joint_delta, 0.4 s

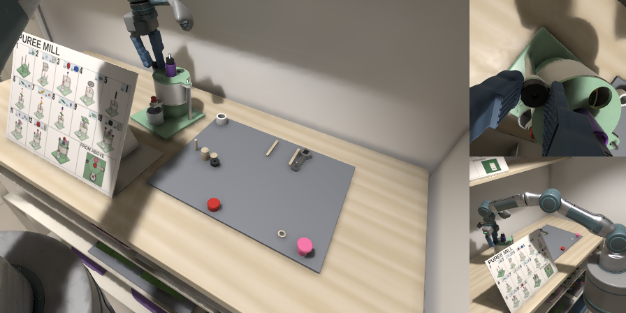R joints -28 58 50 -11 74 -167, 694 306 159, 6 -17 -98, 32 -93 18, 26. Torso joints 234. Base. Camera 113 -322 546, 64 36 -68, 54 -84 6

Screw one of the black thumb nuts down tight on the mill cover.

R500498502500499504488 B500500500
